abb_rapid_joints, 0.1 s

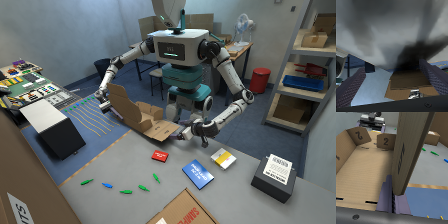R joints 63 48 -91 67 -17 59 -109, 526 -138 67, 8 94 -33, 100 -8 0, 2. L joints 17 45 -18 88 107 -85 95, 410 190 41, -7 -86 -50, 100 -8 0, 122. Torso joints 360. Base. Camera 900 611 660, -58 -54 -60, -62 78 -11
T_ROB_R: MoveAbsJ [63.3,48.4,-90.5,67.5,-17.1,58.9,-108.9], vmax, fine, tool0;
T_ROB_R: g_MoveTo 2.5;
T_ROB_L: MoveAbsJ [16.6,45.2,-18.5,87.5,107.3,-85.3,94.6], vmax, fine, tool0;
T_ROB_L: g_MoveTo 122.1;
Set_torso [359.6];
Set_base [0.0,0.0,0.0];

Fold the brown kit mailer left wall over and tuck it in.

T_ROB_R: MoveAbsJ [64.3,48.4,-91.6,68.7,-18.8,57.0,-107.4], vmax, fine, tool0;
T_ROB_R: g_MoveTo 0.0;
T_ROB_L: MoveAbsJ [16.8,44.6,-19.4,91.6,106.0,-83.4,98.6], vmax, fine, tool0;
